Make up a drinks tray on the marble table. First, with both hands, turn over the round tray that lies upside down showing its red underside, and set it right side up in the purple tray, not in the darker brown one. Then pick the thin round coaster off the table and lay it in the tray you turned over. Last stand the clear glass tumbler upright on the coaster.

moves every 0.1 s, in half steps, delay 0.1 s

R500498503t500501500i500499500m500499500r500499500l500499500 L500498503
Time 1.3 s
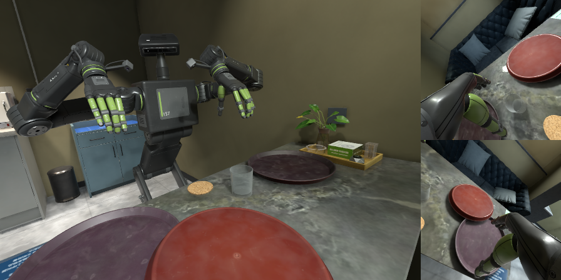C514 R430518377500600499562499421096t515488623i521606624m504606625r487607622l472604602e352511401 L513521406500600500439500580096t515512623i521394624m504394625r487393622l472396602e550492481

R507502502497500497500t500504501i500498501
R514510501493500495500t500509502i500495501m500497500r500496500l500497502
R528524500485502492500t500502501i500497501m500496500l500498501
R543538498477504485500t500501500m500499500r500499500l500501500
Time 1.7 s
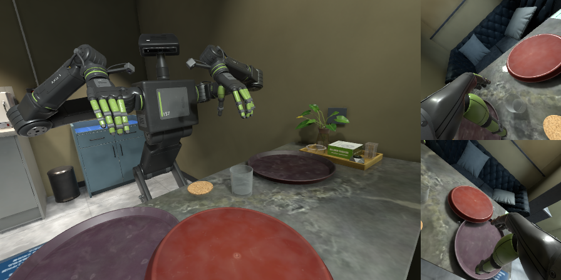C514 R434521376504600494561493421093t515494625i521601625m504603625r488603622l472602603e351512402 L513521406500600500439500580096t515512623i521394624m504394625r487393622l472396602e550492481

R553548497475504482500t500502500i500497500m500495500r500495500l500496502
R559554495472504479500t500505501i500497501m500499500r500494500l500497502
R561558495471504478500t500515502i500492501m500496500r500494500l500495502
R561556498471504478500t500504500i500495500m500494500r500495500
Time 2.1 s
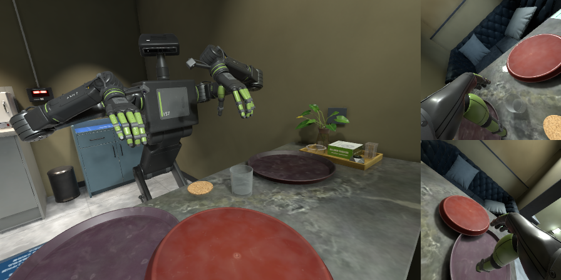C514 R447533373518595473555468423085t515499625i521598626m504601625r488597622l472597606e352520402 L513521406500600500439500580096t515512623i521394624m504394625r487393622l472396602e550492481

R564556498469504479500i500492499m500489500r500495500l500495502
R563558497469504479500t500498499i500499499m500494500r500495500l500497501
R561558495469504479500t500501500i500501500m500499500r500496500
R561556495469504479500t500514500i500496500m500497500r500495500l499500500
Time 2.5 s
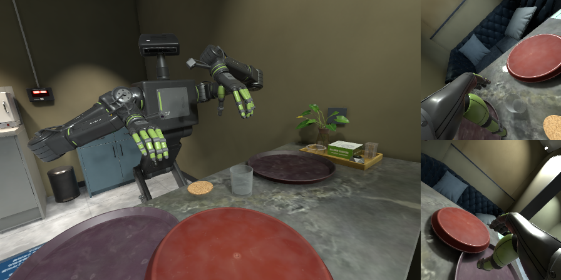C514 R461546370531583453546443432076t515501625i521592626m504592625r488592622l473589609e361540405 L513521406500600500439500580096t515512623i521394624m504394625r487393622l472396602e550492481

R561558495469504479500t500503500m500495500r500495500l499497500
R560560494470504480500t500508499i500491499m500494500r500495500l499498500
R550566494476502484500t500500499i500497500m500495500r500495500l500499499
R536566493483502489500i500496500m500495500r500495500l499502499e527548538
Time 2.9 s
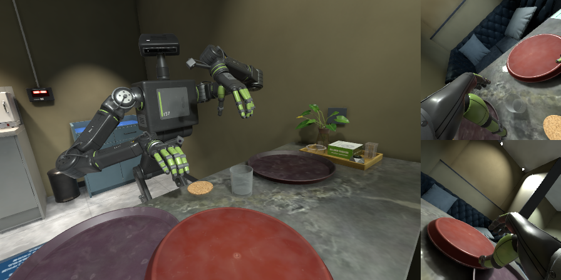C514 R474559367540566436535425444060t515510625i521584625m504586625r488585622l473583611e371559415 L513521406500600500439500580096t515512623i521394624m504394625r487393622l472396602e549492481

R522564492491500495500t500502500i500497500m500495500l499503498
R514560491496500498500t500509500i500494500m500498500l499501498
R508550494t500501500i500499500l499503498
R506540495t500511499i500494500m500496500l500501498
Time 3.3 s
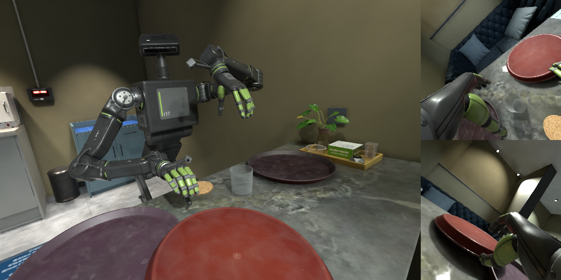C514 R478573365541562433533422447052t515515624i521580625m504583625r488582622l473583610e374564420 L513521406500600500439500580096t515512623i521394624m504394625r487393622l472396602e549492481

R503528495t500497500i500501500m500499500l500501499
R500516497
R500508500
hold
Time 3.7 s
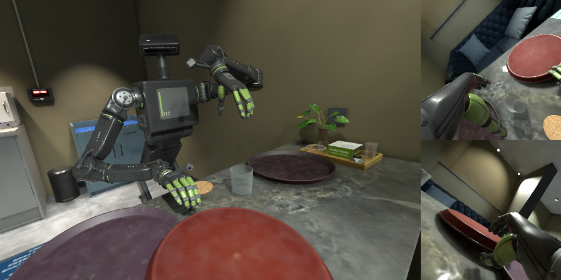C514 R478578364541562433533422447053t515513624i521581625m504581625r488582622l473584609e375566422 L513521406500600500439500580096t515512623i521394624m504394625r487393622l472396602e549492481

hold
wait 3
R500494503
hold
hold
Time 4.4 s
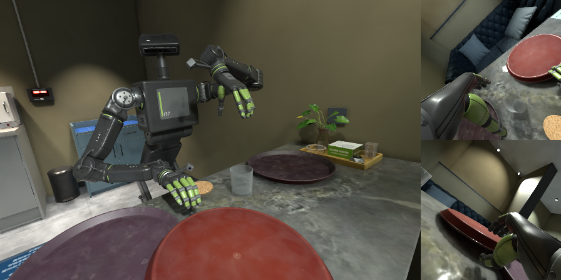C514 R478578364541562433533422447054t515512624i521581625m504582625r488582622l473584609e375566422 L513521406500600500439500580096t515512623i521394624m504394625r487393622l472396602e549492481

R501498502
R503506497 L498498501499504496500
R508514494 L497500500501508492500t500499500i500501500r500501500l500501500
R511518485 L495502497501516486500t500494502i500503501m500502500
R513514481 L493502495500522482500t500499500i500502501m500501500r500502500l500501501
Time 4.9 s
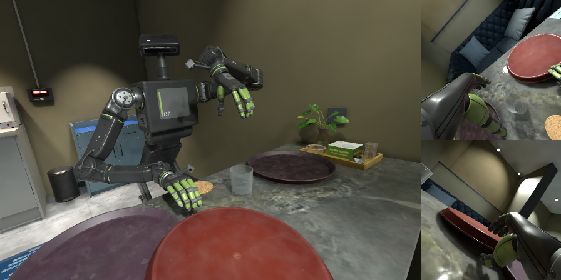C514 R479580363541562433533422447054t515512624i521581625m504582625r488582622l473584609e377567422 L513521406505600500443502582096t515511623i521395624m504394625r487394622l472397603e549492480

R515510480e517498489 L491504492500524479500m500502500r500502500l500502502
R516506479t499496500 L491504492501526476500t500501500i500501500m500502500r500502500l501503502
R512504480t499494500 L492504491501526476500l500501501
R508504485 L492504491501526476500t500497501m500501500r500502500l499500500
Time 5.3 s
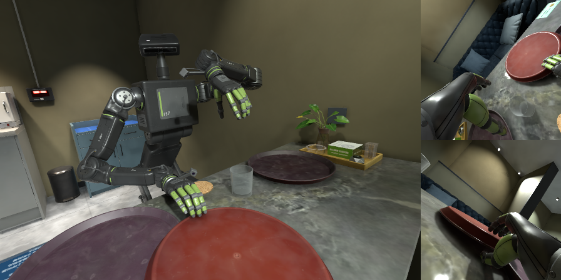C514 R482581358541562433532422447049t515517624i521581625m504582625r488582622l473584609e381566420 L512522404522598498461510592096t515510624i521399626m504396625r488396622l472399604e548490479

R507504489t499492501 L491506492501526476500i500498499m500502500l500499500
R506504492t500497501r500497500l500497500 L492504494501526476500i500498499m500503500r500502500l500501500
R503502495t500503500i500497500m500498500 L491504492502526475500t500494501m500502500l501500500
R502500499t501509499i500494500m500497500r500494500l500495500 L491506492502526475500t500498500i500497499m500503500r500502500l500501500
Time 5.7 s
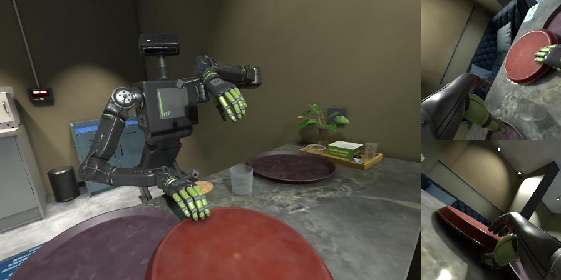C514 R484581355541562433533422447049t515517624i521581625m504582625r488581622l473582609e382566419 L511523402539592493482515597092t515507624i521403627m504399625r488398622l472400605e547489478

R500496500t501516497i500490499m500495499l500496500 L492506494501526476500i500497499m500502500r500502500l500499500
R500490503t501517497i500490499m500494499r500495500l500495500 L493506495501526476500t500500499m500503500r500503500l500501500
R498486504t500510498i500493499 L492504496501526476500l500499500e500490503
R500486503t500510498i500491498m500494499r500497499l500496500 L491504495501528476500t500498500m500502500r500502500e500488503
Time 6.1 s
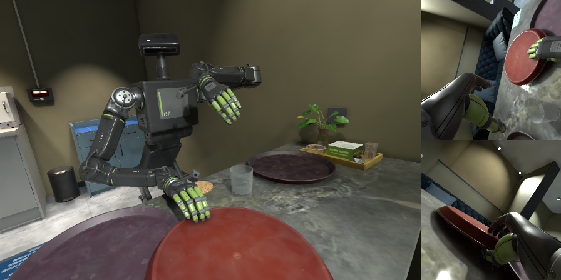C514 R484581355541562433533422447034t516528623i521575625m504577625r488576622l473577609e382566419 L509525399553583485505515599087t515504624i521404627m504402625r488401622l472400605e546488478

R500486503t500511498i500489498m500494499r500497499l500496500 L493504495501528476500
R500486503t500512497m500494499 L495506494501526476500t500496501i500493498r500502500l500504502
R500486503t501514496i499490498r500498500 L495506494501526476500t500488501i500497499m500503500
R500484500t501515496i499489498m500494499l500499500 L493506495501526476500t500498500i500497498r500503500
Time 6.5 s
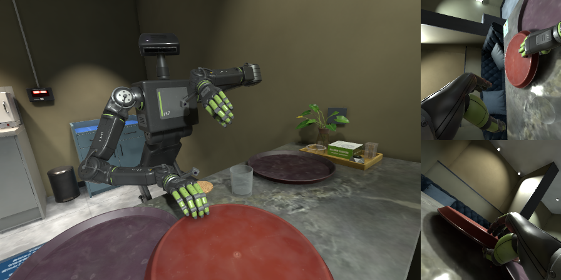C514 R484578355541562433532421447031t516528623i521573625m504575625r488573621l473572609e382566418 L508526397564572473528511595084t515501625i521402627m504403625r488403621l472401605e546487479

R500482500t501515496i499488498m500494499r500498500 L493506495501526476500r500502500l500502501
R500478500i500488498m500494499r500498500l500499500 L493506495501526476500t500504499i501503498m500502500r500502500l500502501
R500470500501498502500 L496506495501526476500t500496500i501494498
R498464501 L496506495501526476500t500499500i500495498m500502500r500502500l500502501
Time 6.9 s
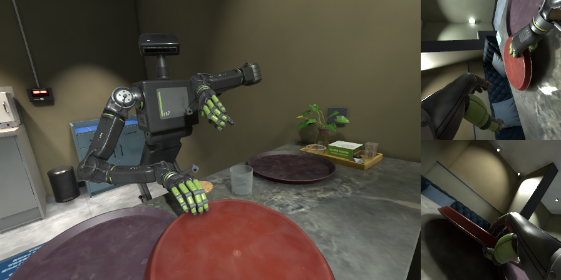C514 R484574355541562433532421448027t516530622i521572625m504573625r488572621l473572609e381564417 L507528395570559459548503587078t515500624i521406627m504406625r488405621l472404607e547486479

R496456501t500514496i500487497m500494499r500498500l500498500e491480476 L496506495501526476500i500501499
R491446502501498502500 L496506495502526477500t500501500i500505500m500502500r500503500l500502501e501486507
R487436500501496502500 L496506495502526477500i500505500
R482428497503494500500t500513496m500495499r500498500l500499500 L496504495501526476500t500498500i500504500m500502500r500502500l500502501
